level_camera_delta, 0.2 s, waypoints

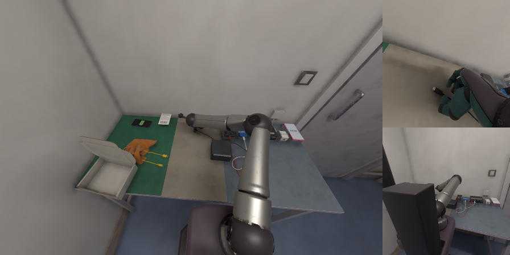R 48 712 646, -2 100 3, 51 -2 86, 12, tips 18 28 106, 18 67 107, 6 43 74, -10 40 66, -22 40 59. Base. Camera 728, 0 73 68, 100 0 0

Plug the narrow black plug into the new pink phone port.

R504513499500500500492t500508497i501492497m499501499r500500499l500500500 B500501500
